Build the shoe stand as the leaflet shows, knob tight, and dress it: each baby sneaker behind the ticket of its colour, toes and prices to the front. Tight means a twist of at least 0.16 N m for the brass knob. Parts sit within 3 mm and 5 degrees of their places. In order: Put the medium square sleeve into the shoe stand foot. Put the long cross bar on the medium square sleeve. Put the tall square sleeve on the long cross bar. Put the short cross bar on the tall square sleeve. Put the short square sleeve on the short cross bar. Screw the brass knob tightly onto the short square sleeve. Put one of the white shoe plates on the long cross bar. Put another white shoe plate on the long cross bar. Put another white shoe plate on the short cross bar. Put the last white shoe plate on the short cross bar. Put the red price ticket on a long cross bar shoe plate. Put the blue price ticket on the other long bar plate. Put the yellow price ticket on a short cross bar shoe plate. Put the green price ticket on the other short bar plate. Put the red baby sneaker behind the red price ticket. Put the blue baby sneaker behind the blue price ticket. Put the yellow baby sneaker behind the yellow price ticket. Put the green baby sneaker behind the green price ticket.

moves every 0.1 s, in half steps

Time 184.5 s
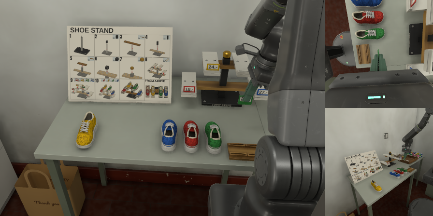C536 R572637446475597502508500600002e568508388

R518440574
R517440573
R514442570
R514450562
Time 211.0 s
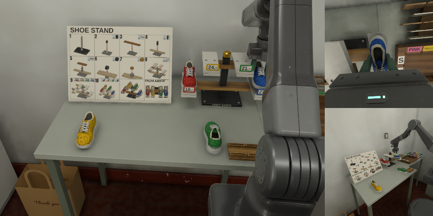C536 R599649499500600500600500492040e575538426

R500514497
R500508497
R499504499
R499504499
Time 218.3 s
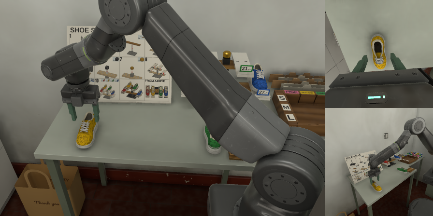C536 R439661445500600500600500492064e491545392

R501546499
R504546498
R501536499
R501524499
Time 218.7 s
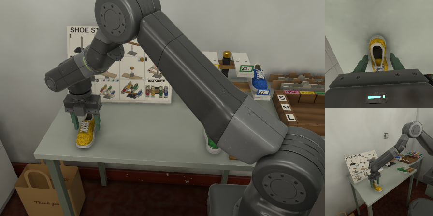C536 R439670445500600500600500492064e489551394

R500514500
R501506499
hold
hold
R501498499500500500496
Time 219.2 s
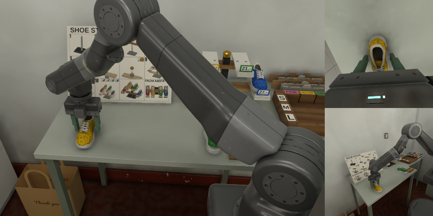C536 R439672445500600500600500492064e488552395

hold
hold
R501498499501500501496
hold
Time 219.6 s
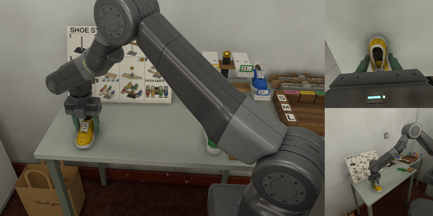C536 R439672445499600500600501492056e488552395

R501498499500500500496
hold
R501498499500500500496
hold
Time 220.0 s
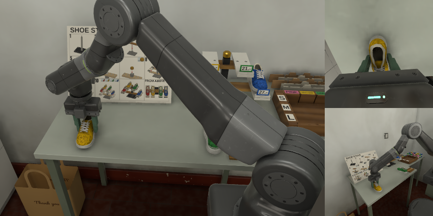C536 R439672445500600500600500492048e488552395

R501498499500500500496
hold
R503498500500500500496
hold
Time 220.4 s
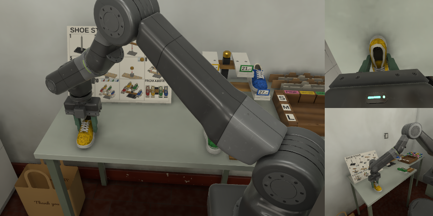C536 R439672445500600500600500492043e488552395

hold
R501498499500500500496
R501498499500500500496
R501498499500500500506
hold
R501498499500500500506
hold
R501498499501500501506
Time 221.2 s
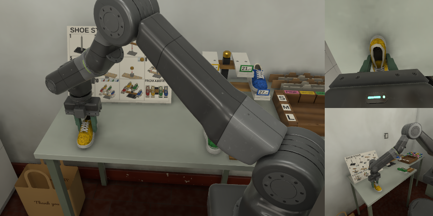C536 R439672445500600500600500492040e488552395

hold
hold
R501482499
R506464500500500500506
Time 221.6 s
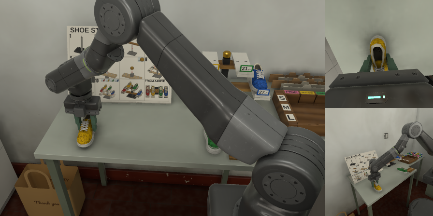C536 R439670445499600500600501492040e488551394

R526446510
R548438522
R568442533
R581452539
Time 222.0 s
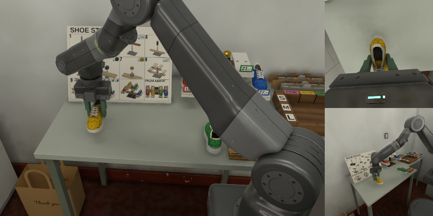C536 R451658451499600500600501492040e496542395

R586458542
R586458542
R586458542
R586456542
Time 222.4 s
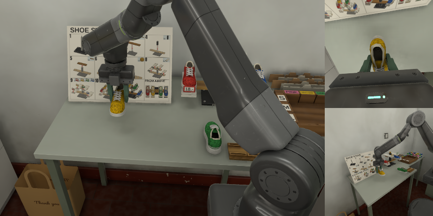C536 R469649460499600500600501492040e508534399

R586456542
R585458541
R585458541
R585458541
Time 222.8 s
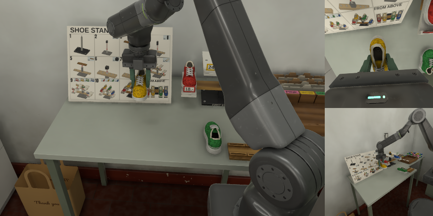C536 R488640470499600500600501492040e520528401

R586458542
R586458542501500499500
R585456541
R585456541
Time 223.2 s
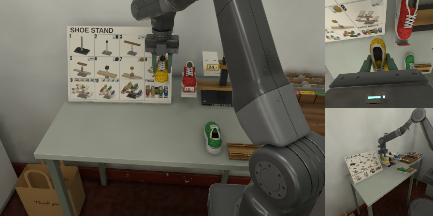C536 R507631480500600500600500492040e530524404

R586456542
R586458542
R585458541
R585458541
